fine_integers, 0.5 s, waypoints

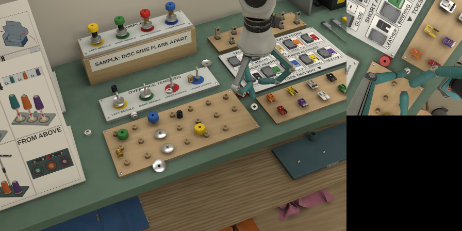R 64 -603 32, 0 0 -100, -14 99 0, 8, tips 0 0 200, 14 8 146, -14 8 146. Base. Camera 368 112 732, -10 -71 -70, -97 22 -9
6363,-60307,3161,2269,-31333,35,829,0,31,19971,1369,785,14580,-1356,761,14628,0,0,0

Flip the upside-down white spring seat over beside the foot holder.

6440,-60957,3103,2277,-31332,14,866,0,10,19979,1355,771,14565,-1361,771,14618,2,5,2
